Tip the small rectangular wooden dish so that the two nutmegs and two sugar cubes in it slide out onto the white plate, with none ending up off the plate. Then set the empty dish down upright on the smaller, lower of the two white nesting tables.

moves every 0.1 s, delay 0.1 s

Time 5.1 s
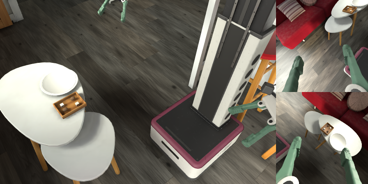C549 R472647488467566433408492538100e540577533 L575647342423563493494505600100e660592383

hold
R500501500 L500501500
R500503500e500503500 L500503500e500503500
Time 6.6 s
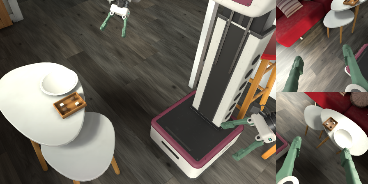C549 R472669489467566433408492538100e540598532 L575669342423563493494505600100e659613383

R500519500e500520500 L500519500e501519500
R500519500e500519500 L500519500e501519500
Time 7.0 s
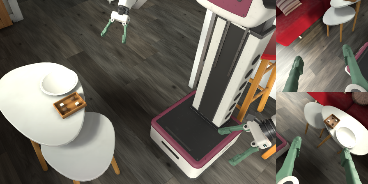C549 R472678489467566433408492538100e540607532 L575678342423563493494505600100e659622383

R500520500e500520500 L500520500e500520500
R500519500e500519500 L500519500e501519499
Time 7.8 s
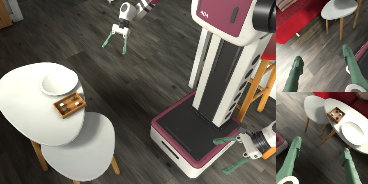C549 R472696488467566433408492538100e540625532 L575696342423563493494505600100e659640383

R500519500e500519500 L500520500e500520500
R500519500e500519501 L500519500e500519499
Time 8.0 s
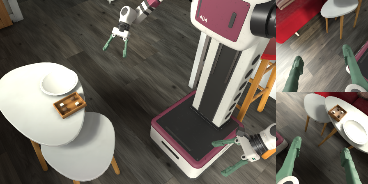C549 R472701488467566433408492538100e540630532 L575701342423563493494505600100e659644383

R500520500e500520500 L500520500e500520500
R500520500e500520500 L500520500e500520500
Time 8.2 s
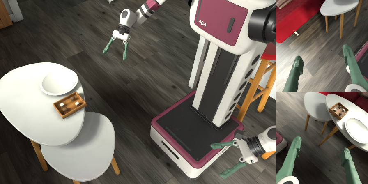C549 R472705488467566433408492538100e540634532 L575705342423563493494505600100e659649383

R500520500e500520500 L500520500e500520500
R500519500e500519500 L500519500e500520499
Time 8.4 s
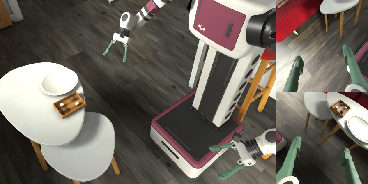C549 R472709488467566433408492538100e540638532 L575710342423563493494505600100e659653383

R500520500e500520500 L500520500e500520500
R500520500e500520500 L500520500e500520500
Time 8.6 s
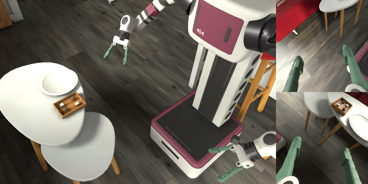C549 R472714488467566433408492538100e540643532 L575714342423563493494505600100e659658383

R500520500e500520500 L500520500e500520500
R500519500e500519501 L500519499e501520499
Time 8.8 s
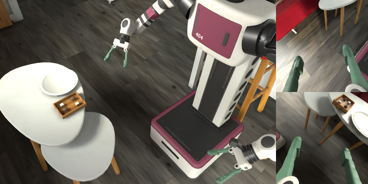C549 R472718488467566433408492538100e540647532 L575718342423563493494505600100e659662383

R500520500e500520501 L500520500e501520499
R500522500e500522500 L500522500e500521500
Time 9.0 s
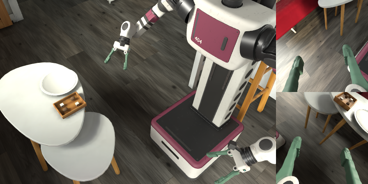C549 R472723488467566433408492538100e540652532 L575723342423563493494505600100e659667383

R500522500e500522499 L500522500e499521501
R500519500e500519500 L500519500e500519500
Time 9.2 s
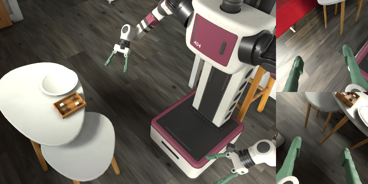C549 R472728488467566433408492538100e540657532 L575728342423563493494505600100e659672383

R500519500e500519500 L500519500e500519500
R500519500e500519501 L500519500e501519500
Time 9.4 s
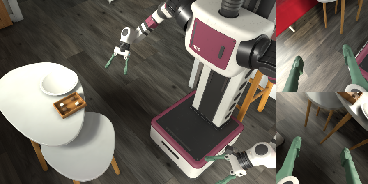C549 R472732488467566433408492538100e540661532 L575732342423563493494505600100e659676383

R500518500e500518502 L500518500e501519499
R500515500e500516503 L501516500e503517498
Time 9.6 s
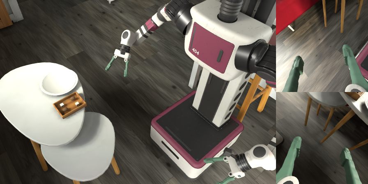C549 R472736488467566433408492538100e540666532 L575736342423563493494505600100e659680383

R500512500e500513503 L500513500e503515498
R500510500e500510501 L500509500e501510499
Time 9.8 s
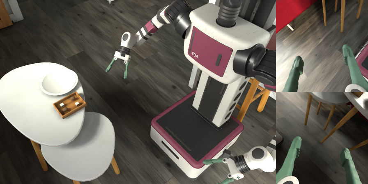C549 R472739488467566433408492538100e540669532 L575740342423563493494505600100e660684383

R500506500e500506500 L500506500e500506500
R500503500
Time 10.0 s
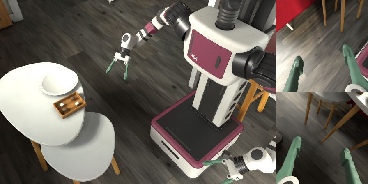C549 R472741488467566433408492538100e540671533 L575741342423563493494505600100e660687383

hold
hold
